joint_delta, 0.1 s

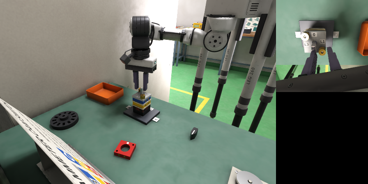R joints 55 92 -79 116 -83 99 -155, 671 20 115, 0 0 -100, 59 -80 0, 27. Torso joints 627. Base. Camera 945 510 390, -41 -78 -47, -88 48 -1

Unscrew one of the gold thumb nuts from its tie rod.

R504546502491542482656500 B500500500
